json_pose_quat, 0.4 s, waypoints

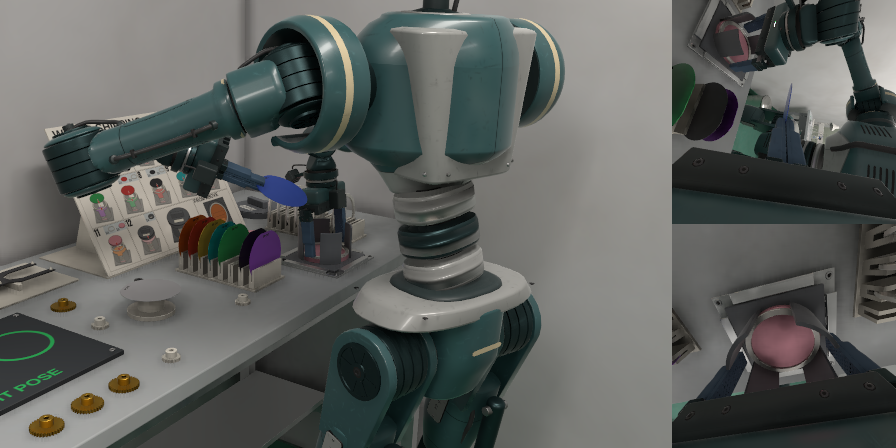R 388 -104 38, -11 -4 -99, 35 -94 0, 110. L 356 86 196, -47 -80 -37, -42 -16 89, 0. Base. Camera -782 848 533, 74 -61 -29, -63 -77 4
{"right": {"position": [0.388, -0.104, 0.038], "rotation": [0.012, 0.982, 0.178, -0.056], "gripper": 0.110}, "left": {"position": [0.356, 0.086, 0.196], "rotation": [0.559, 0.758, -0.330, -0.068], "gripper": 0.000}, "base": [0.000, 0.000, 0.000]}

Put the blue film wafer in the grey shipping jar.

{"right": {"position": [0.391, -0.104, 0.164], "rotation": [0.008, 0.984, 0.174, -0.026]}, "left": {"position": [0.358, 0.081, 0.195], "rotation": [0.577, 0.748, -0.315, -0.088]}}
